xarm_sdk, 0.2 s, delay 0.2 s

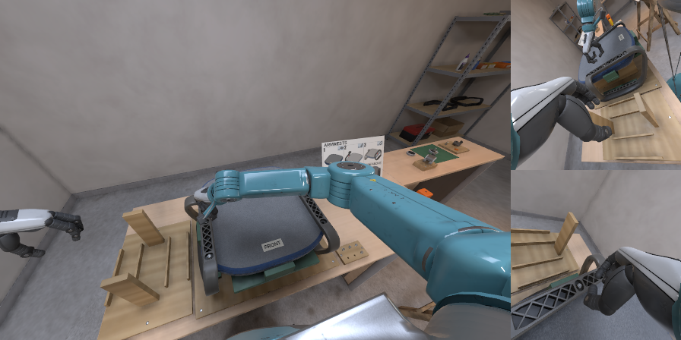R 474 32 291, -2 8 -100, 87 49 2, 7, tips 18 31 106, 18 63 108, 6 43 74. L 424 372 385, 0 0 -100, -39 92 0, 50, tips 15 -14 124, 21 -79 125, 4 -79 125. Base. Head -17 41. Camera 102 -24 787, 72 -22 -66, -30 -95 0
right.set_servo_cartesian([474.3, 31.8, 291.4, 178.8, -4.3, 119.2])
right.set_gripper_position(66)
right.move_thumb(17.7, 30.7, 106.3)
right.move_index(18.0, 63.1, 107.8)
right.move_middle(6.0, 43.2, 74.1)
left.set_servo_cartesian([424.3, 372.0, 385.2, -179.9, 0.0, -156.9])
left.set_gripper_position(441)
left.move_thumb(15.0, -14.4, 123.9)
left.move_index(20.8, -79.0, 125.1)
left.move_middle(3.8, -79.4, 125.1)
base.move(0.0, 0.0, 0.0)
head.move(-17.3, 41.3)

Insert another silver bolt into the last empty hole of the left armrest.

right.set_servo_cartesian([476.6, -60.1, 310.5, 179.4, -3.0, 113.8])
right.set_gripper_position(65)
right.move_thumb(18.2, 30.7, 106.9)
right.move_index(17.9, 63.3, 107.8)
right.move_middle(5.7, 43.5, 73.7)
left.set_servo_cartesian([424.3, 371.5, 385.6, -179.9, 0.0, -156.9])
left.set_gripper_position(442)
left.move_thumb(14.8, -14.5, 123.9)
left.move_index(20.8, -78.9, 125.1)
left.move_middle(3.9, -79.2, 125.1)
base.move(0.0, -0.1, 0.0)
head.move(-17.4, 41.3)
